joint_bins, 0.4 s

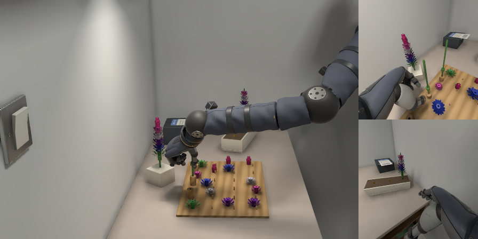R joints -33 18 -24 135 -29 -60 85, 335 -147 104, 34 37 -86, 78 -63 3, 96, tips 15 -12 123, 21 106 124, 4 106 125, -13 107 122, -28 104 102. L joints 34 45 -31 58 91 -54 -23, 601 376 92, -9 -42 -91, -98 21 0, 13, tips 15 -27 125, 15 -67 126, 6 -43 74, -10 -40 66, -21 -39 60. Torso joints 772. Camera 115 1601 652, 36 -88 -30, -93 -37 -5

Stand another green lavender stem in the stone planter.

128 128 128 128 128 128 128 255 128 128 128 128 128 128 128 128 128 128 128 128 128 128 128 124 128 121 139 125 137 139 34 128 128 128 128 128 128 128 128 128 128 128 128 128 128 128 128
